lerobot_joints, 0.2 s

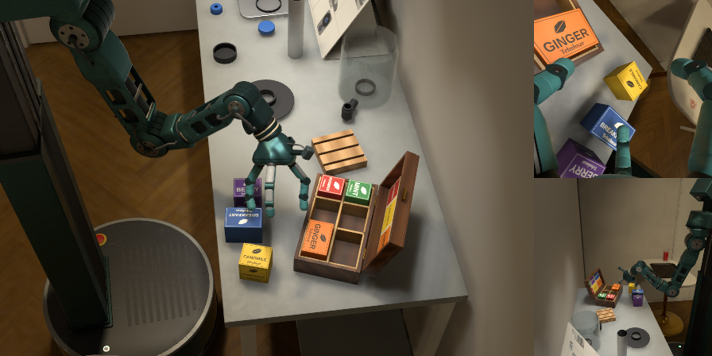R joints 21 11 122 -17 -88 126, 411 -274 946, -13 -72 -68, -96 -7 26, 117, tips 0 -67 152, 57 33 153, -58 33 153. Torso joints 666. Base. Camera 234 -1182 2253, 11 60 -79, 98 -19 -1
{"j1.pos": 21.0, "j2.pos": 10.6, "j3.pos": 121.5, "j4.pos": -16.7, "j5.pos": -88.2, "j6.pos": 126.5, "grip.pos": 79, "thumb_x.pos": 0.0, "thumb_y.pos": -67.3, "thumb_z.pos": 152.4, "index_x.pos": 57.5, "index_y.pos": 33.2, "index_z.pos": 152.7, "middle_x.pos": -57.6, "middle_y.pos": 33.3, "middle_z.pos": 152.5, "t1.pos": 666.1, "forward.pos": 0.0, "left.pos": 0.0, "turn_left.pos": 0.0}

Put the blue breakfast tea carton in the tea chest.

{"j1.pos": 20.1, "j2.pos": 4.6, "j3.pos": 129.9, "j4.pos": -15.3, "j5.pos": -94.0, "j6.pos": 124.0, "grip.pos": 80, "thumb_x.pos": 0.0, "thumb_y.pos": -67.6, "thumb_z.pos": 152.3, "index_x.pos": 57.9, "index_y.pos": 33.4, "index_z.pos": 152.5, "middle_x.pos": -58.2, "middle_y.pos": 33.5, "middle_z.pos": 152.4, "t1.pos": 666.1, "forward.pos": -0.1, "left.pos": 0.0, "turn_left.pos": 0.0}
